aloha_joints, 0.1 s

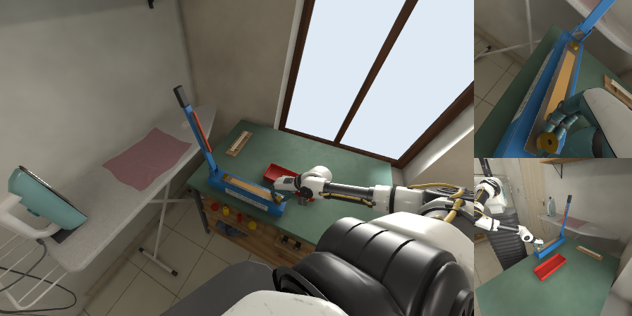R joints -38 68 108 69 -24 -16, 309 -432 96, 0 0 -100, 89 45 0, 19, tips 17 30 124, 24 63 125, 6 64 125, -10 42 56, -22 42 51. Torso joints 449. Base. Head -33 46. Camera 57 -49 792, 58 -37 -72, -54 -84 0
[-0.659, 1.194, 1.882, 1.196, -0.421, -0.279, 0.20, 0.017, 0.030, 0.124, 0.024, 0.063, 0.125, 0.006, 0.064, 0.125, -0.010, 0.042, 0.056, -0.022, 0.042, 0.051, 0.449, 0.000, 0.000, 0.000, -0.569, 0.808]

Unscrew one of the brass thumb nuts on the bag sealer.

[-0.548, 1.202, 1.807, 1.569, -0.588, -0.791, 0.05, 0.015, 0.047, 0.118, 0.023, 0.055, 0.122, 0.006, 0.056, 0.122, -0.011, 0.043, 0.056, -0.022, 0.042, 0.051, 0.449, 0.000, 0.000, 0.000, -0.569, 0.807]
